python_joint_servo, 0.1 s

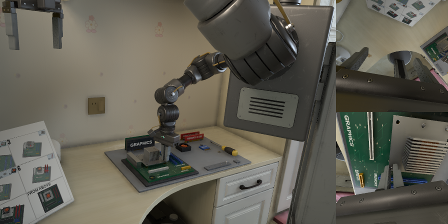R joints 71 34 -110 94 -61 -18 -108, 457 -261 815, -1 0 -100, 97 -25 -1, 8. L joints 138 25 -133 84 -78 44 137, 556 309 1307, 0 0 -100, 0 -100 0, 110. Torso joints 850. Base. Camera 9 787 1351, 38 -88 -27, -91 -41 7
right.servo_j([1.233, 0.594, -1.913, 1.642, -1.057, -0.306, -1.877])
right.gripper.move(0.008)
left.servo_j([2.415, 0.437, -2.326, 1.468, -1.354, 0.772, 2.391])
left.gripper.move(0.110)
torso.move(0.850)
base.move(0.000, 0.000, 0.000)

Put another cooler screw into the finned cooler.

right.servo_j([1.176, 0.611, -1.810, 1.633, -1.115, -0.339, -1.353])
right.gripper.move(0.005)
left.servo_j([2.415, 0.437, -2.326, 1.469, -1.354, 0.771, 2.392])
